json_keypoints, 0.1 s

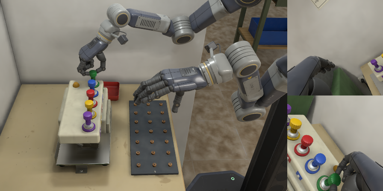R 636 -169 989, 0 0 -100, 95 32 0, 11, tips 17 28 106, 17 65 108, 6 44 66, -10 41 60, -21 41 53. L 467 190 1138, 47 0 -88, -88 -1 -47, 96, tips 15 12 123, 21 -106 124, 4 -106 125, -13 -107 122, -28 -104 102. Base. Camera 610 818 1661, -13 -78 -62, -99 14 4
{"right": {"points": [636.4, -168.7, 1109.4, 621.2, -173.9, 989.4, 650.9, -163.8, 989.3], "thumb": [17.1, 27.7, 106.4], "index": [17.4, 64.7, 108.1], "middle": [6.3, 43.5, 66.4], "ring": [-9.5, 40.8, 59.6], "little": [-21.1, 40.7, 53.4]}, "left": {"points": [410.1, 190.1, 1243.7, 415.4, 190.2, 1110.5, 517.8, 190.8, 1165.1], "thumb": [15.1, 12.0, 123.1], "index": [21.1, -105.7, 124.2], "middle": [4.0, -106.2, 125.3], "ring": [-12.5, -106.9, 121.5], "little": [-28.1, -104.4, 102.2]}, "base": [0.0, 0.0, 0.000]}

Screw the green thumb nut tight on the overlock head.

{"right": {"points": [635.6, -169.1, 1108.6, 625.1, -167.7, 988.7, 644.9, -170.3, 988.6], "thumb": [17.1, 30.7, 105.4], "index": [18.4, 59.7, 106.1], "middle": [6.3, 44.5, 65.4], "ring": [-10.5, 41.8, 58.7], "little": [-20.8, 40.7, 53.3]}, "left": {"points": [410.2, 190.4, 1243.7, 415.5, 190.3, 1110.5, 517.8, 191.1, 1165.0]}, "base": [0.1, -0.1, 0.000]}
